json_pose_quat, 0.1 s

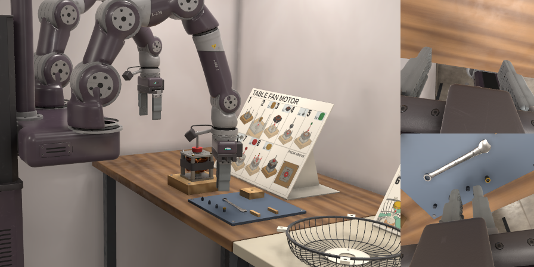R 391 -234 62, 0 1 -100, -35 -94 -1, 18. L 422 290 173, 0 0 -100, 0 -100 0, 94. Base. Camera -441 -1586 493, 48 86 -18, 87 -49 2
{"right": {"position": [0.391, -0.234, 0.062], "rotation": [0.004, -0.984, 0.179, 0.000], "gripper": 0.018}, "left": {"position": [0.422, 0.290, 0.173], "rotation": [0.001, 1.000, 0.000, 0.002], "gripper": 0.094}, "base": [0.000, 0.000, 0.000]}

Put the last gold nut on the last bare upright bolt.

{"right": {"position": [0.381, -0.262, 0.046], "rotation": [-0.005, -0.999, 0.034, 0.002]}}
